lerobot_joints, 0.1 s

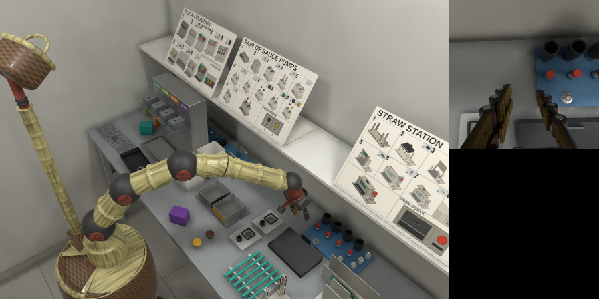R joints 31 37 20 59 16 47 -41, 766 -382 103, 37 1 -93, 0 -100 -1, 41. Torso joints 151. Base. Camera -140 -1034 1398, 46 60 -65, 79 -62 -2
{"j1.pos": 31.4, "j2.pos": 36.6, "j3.pos": 19.6, "j4.pos": 58.8, "j5.pos": 16.1, "j6.pos": 47.2, "j7.pos": -40.6, "grip.pos": 31, "t1.pos": 150.7, "forward.pos": 0.0, "left.pos": 0.0, "turn_left.pos": 0.0}

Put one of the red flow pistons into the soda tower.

{"j1.pos": 33.0, "j2.pos": 46.2, "j3.pos": 16.0, "j4.pos": 48.8, "j5.pos": 18.5, "j6.pos": 48.1, "j7.pos": -42.6, "grip.pos": 23, "t1.pos": 150.7, "forward.pos": 0.0, "left.pos": 0.0, "turn_left.pos": 0.0}
